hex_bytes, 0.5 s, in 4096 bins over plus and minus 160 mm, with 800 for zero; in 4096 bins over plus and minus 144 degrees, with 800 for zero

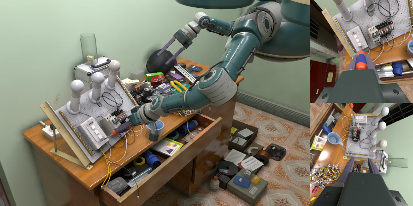R 41 477 1197, -71 69 -15, -69 -63 35, 42. L -122 628 863, -64 67 38, 68 27 68, 25. Camera 909, 0 51 86, 100 0 0

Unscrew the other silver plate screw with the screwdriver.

8008008008008008007848027F683F800800800FFF
